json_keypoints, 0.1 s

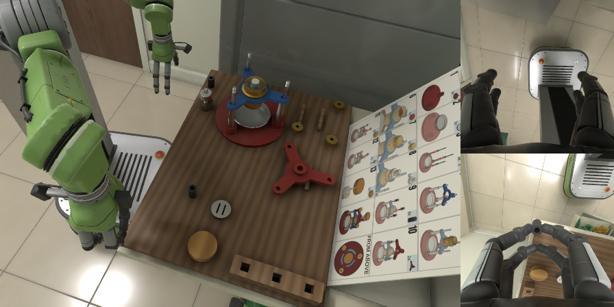R 281 -507 938, 0 0 -100, -7 100 0, 11, tips 19 -13 146, 18 14 146, -18 5 143, -18 -6 143. L 208 161 696, 0 0 -100, 0 -100 0, 126, tips 18 74 147, 18 -74 147, -18 -74 147, -18 74 147. Base. Camera 483 -732 1526, -2 58 -81, 99 11 6
{"right": {"points": [281.2, -506.7, 1058.1, 282.1, -522.5, 938.1, 279.9, -491.5, 938.0], "thumb": [18.9, -13.5, 145.7], "index": [18.4, 13.5, 146.0], "middle": [-18.4, 4.9, 143.0], "ring": [-18.4, -6.3, 143.2]}, "left": {"points": [208.0, 161.0, 815.9, 207.8, 87.9, 696.0, 207.8, 234.0, 695.9], "thumb": [18.4, 74.0, 146.6], "index": [18.4, -74.1, 146.5], "middle": [-18.4, -74.0, 146.6], "ring": [-18.4, 74.1, 146.5]}, "base": [0.0, 0.0, 0.000]}

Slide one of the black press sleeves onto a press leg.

{"right": {"points": [301.7, -492.8, 1064.6, 302.3, -503.1, 944.6, 300.9, -483.1, 944.6], "thumb": [18.9, -0.8, 140.1], "index": [18.4, -5.8, 137.3], "middle": [-18.4, -5.9, 137.3], "ring": [-18.4, 4.8, 137.2]}, "left": {"points": [207.9, 160.6, 816.0, 207.7, 87.6, 696.0, 207.7, 233.7, 696.0]}, "base": [0.1, 0.0, 0.000]}
